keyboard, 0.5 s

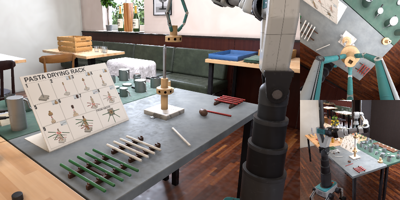R 113 51 1322, -1 100 0, 57 0 82, 29, tips 0 -20 199, 19 11 199, -18 11 199. Base. Camera 470, 0 29 96, 100 1 0

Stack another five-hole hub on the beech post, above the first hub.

> d5 f2 s15 e1 x15
